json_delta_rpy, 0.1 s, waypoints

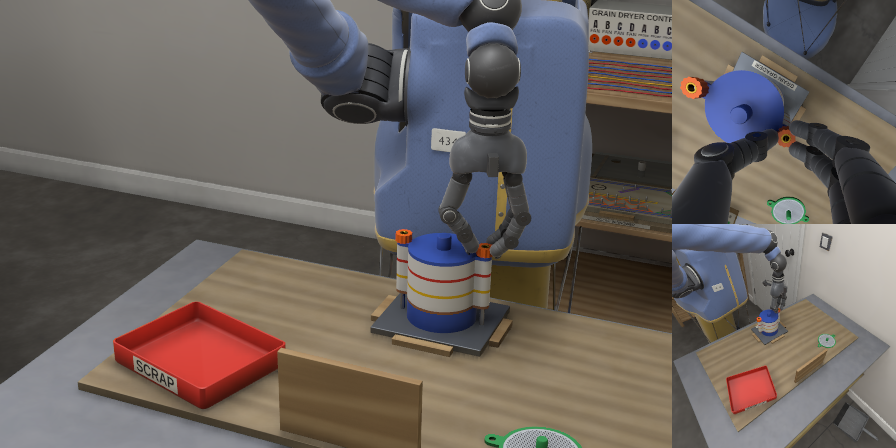R 577 40 171, 0 0 -100, -21 98 0, 13, tips 0 -19 176, 15 17 178, -15 17 178. Base. Camera 2094 104 874, -90 -17 -41, -18 98 -1

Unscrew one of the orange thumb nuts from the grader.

{"arm": {"position": {"x": 1.0, "y": 2.0, "z": 0.2}, "rotation": {"roll": 0.0, "pitch": -0.1, "yaw": 43.8}, "grip": 0.01, "thumb": {"thumb_x": 0.0, "thumb_y": 14.7, "thumb_z": -5.7}, "index": {"index_x": 0.0, "index_y": -9.1, "index_z": -3.4}, "middle": {"middle_x": 0.0, "middle_y": -12.5, "middle_z": -4.5}}, "base": {"forward": -0.4, "left": 0.1, "turn_left": 0.0}}
